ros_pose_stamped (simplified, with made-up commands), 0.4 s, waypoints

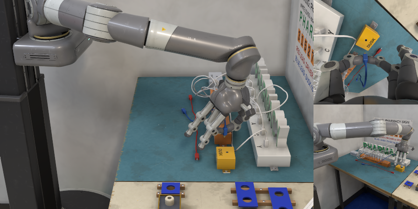R 678 -222 898, -16 14 -98, -80 -60 5, 6, tips 0 -17 157, 30 95 176, 0 12 159, -30 107 171. Base. Camera 751 -1593 1660, -18 88 -44, 98 19 -3
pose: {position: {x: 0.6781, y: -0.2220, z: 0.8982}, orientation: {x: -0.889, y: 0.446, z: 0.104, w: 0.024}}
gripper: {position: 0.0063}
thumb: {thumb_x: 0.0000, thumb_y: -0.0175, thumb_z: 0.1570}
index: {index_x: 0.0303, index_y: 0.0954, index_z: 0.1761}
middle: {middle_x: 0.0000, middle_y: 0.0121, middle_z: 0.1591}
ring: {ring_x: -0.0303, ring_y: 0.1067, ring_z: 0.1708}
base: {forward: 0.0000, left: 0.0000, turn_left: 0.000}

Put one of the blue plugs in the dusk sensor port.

pose: {position: {x: 0.6886, y: -0.2429, z: 0.8752}, orientation: {x: -0.890, y: 0.436, z: 0.129, w: 0.034}}
gripper: {position: 0.0000}
thumb: {thumb_x: 0.0000, thumb_y: -0.0024, thumb_z: 0.1481}
index: {index_x: 0.0303, index_y: 0.0952, index_z: 0.1763}
middle: {middle_x: 0.0000, middle_y: -0.0126, middle_z: 0.1424}
ring: {ring_x: -0.0303, ring_y: 0.1049, ring_z: 0.1725}
base: {forward: 0.0000, left: 0.0000, turn_left: -0.001}
